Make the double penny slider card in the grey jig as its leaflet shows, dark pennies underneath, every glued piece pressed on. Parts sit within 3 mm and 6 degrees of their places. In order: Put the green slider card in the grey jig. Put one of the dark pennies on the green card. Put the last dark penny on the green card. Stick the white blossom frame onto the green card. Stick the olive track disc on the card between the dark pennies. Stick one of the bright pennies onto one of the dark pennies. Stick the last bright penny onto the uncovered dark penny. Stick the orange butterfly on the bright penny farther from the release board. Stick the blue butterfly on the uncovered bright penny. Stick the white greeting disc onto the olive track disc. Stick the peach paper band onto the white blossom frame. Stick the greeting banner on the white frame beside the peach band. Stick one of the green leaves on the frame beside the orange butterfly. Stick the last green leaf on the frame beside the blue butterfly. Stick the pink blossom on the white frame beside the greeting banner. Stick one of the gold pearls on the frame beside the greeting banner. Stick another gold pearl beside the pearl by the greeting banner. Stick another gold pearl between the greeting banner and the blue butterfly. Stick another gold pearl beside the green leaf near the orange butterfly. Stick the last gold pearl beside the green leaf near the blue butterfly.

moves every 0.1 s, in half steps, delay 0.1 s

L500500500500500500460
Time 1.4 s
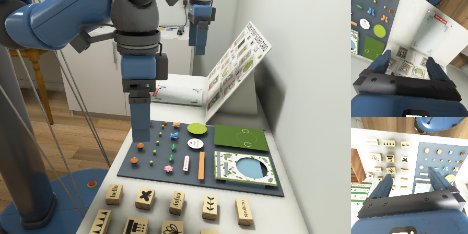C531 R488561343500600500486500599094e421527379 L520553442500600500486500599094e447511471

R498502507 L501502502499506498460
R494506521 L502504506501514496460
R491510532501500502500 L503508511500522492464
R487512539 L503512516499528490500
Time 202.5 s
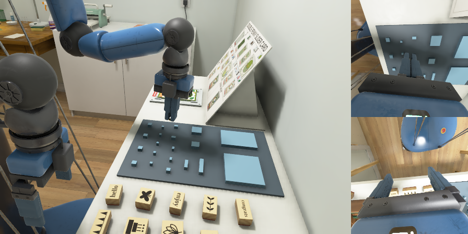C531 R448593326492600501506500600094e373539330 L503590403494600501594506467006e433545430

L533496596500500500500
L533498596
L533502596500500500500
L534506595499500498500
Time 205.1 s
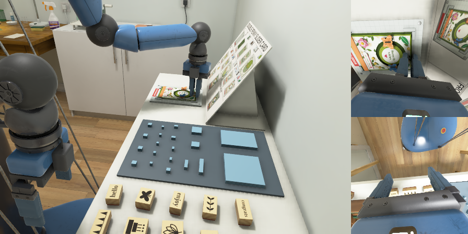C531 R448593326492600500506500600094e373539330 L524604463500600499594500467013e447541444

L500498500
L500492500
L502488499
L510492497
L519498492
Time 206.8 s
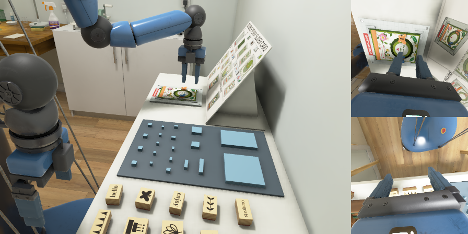C531 R447593326492600501506500600094e373539330 L515591468500600500598500483052e439543444

L455500522500490500540
L476500510500496500528
L493500504
L500500500501500502500
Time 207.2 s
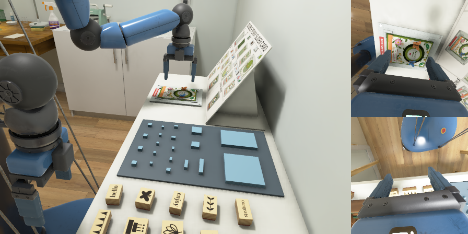C531 R447593326492600500506500600094e373539330 L508591471501600500599499487094e434545443

hold
hold
hold
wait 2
L492476502502500495500
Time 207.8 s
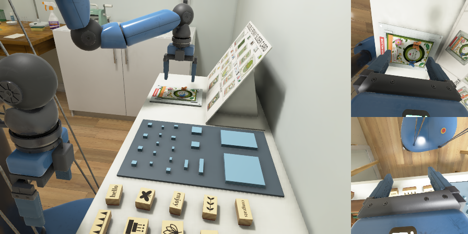C531 R448593326492600500506500600094e373539330 L509591471500600500599500487094e435545443

L481450503505500488500
L474434502508500480500
L471430504508500477500
L475436504509500482500
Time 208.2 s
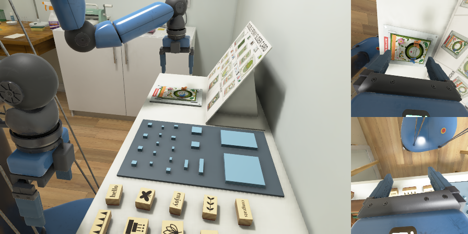C531 R448593326492600500506500600094e373539330 L504579471511599504599489487094e426546440

L481450503505500488500
L489474501502500495500
hold
hold
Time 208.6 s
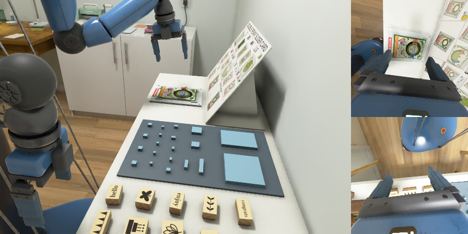C531 R447593326492600500506500600094e373539330 L501570472519598508597482487094e423546439

hold
hold
hold
hold
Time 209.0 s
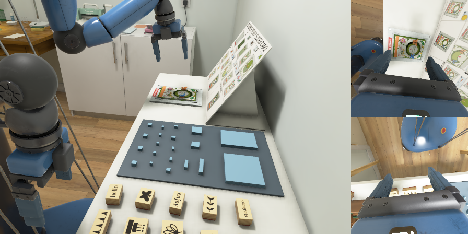C531 R448593326492600500506500600094e373539330 L501571472519598508597482487094e423546439

hold
hold
hold
hold
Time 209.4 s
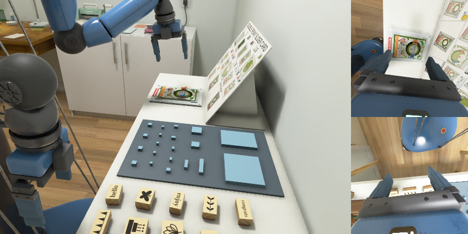C531 R448593326492600500506500600094e373539330 L501571472519598508597482487094e423546439

hold
hold
hold
hold
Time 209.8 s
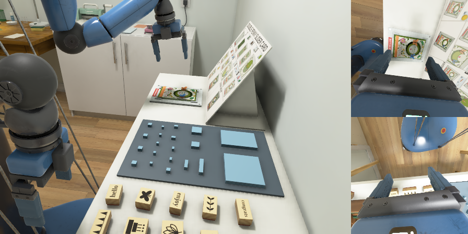C531 R448593326492600500506500600094e373539330 L501571472519598508597482487094e423546439

done
